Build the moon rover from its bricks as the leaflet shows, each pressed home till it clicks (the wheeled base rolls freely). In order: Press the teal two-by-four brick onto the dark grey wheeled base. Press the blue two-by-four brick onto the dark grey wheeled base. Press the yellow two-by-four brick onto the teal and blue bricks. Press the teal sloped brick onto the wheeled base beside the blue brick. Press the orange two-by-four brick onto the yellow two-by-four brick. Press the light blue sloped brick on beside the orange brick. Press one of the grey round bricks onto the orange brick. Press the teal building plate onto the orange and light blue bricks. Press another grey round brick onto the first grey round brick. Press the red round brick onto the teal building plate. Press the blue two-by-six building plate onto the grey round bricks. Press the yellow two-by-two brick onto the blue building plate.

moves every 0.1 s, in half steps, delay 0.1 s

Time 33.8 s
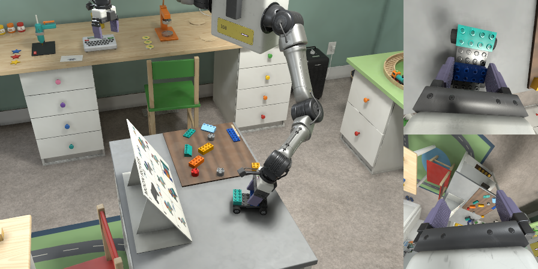C536 R400696693503599489551508585094e412670777 L549791547458591502505500600062e607743618

L501524510502500499500
L500512506
L500506503500500500500
L500502500500500500510
L500500500500500500508
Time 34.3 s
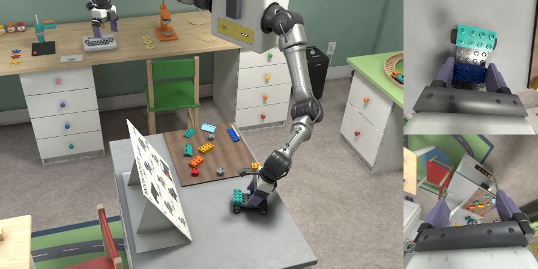C536 R400696694503599489551508585094e412670777 L549791547458591502505500600062e607743618

hold
hold
hold
hold
hold
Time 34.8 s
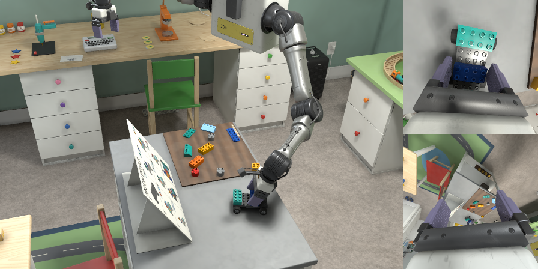C536 R400696694503599489551508585094e412670777 L549791547458591502505500600070e607743618

L500490500
L500476500
L498464501
L495460510
L486466527500504500500
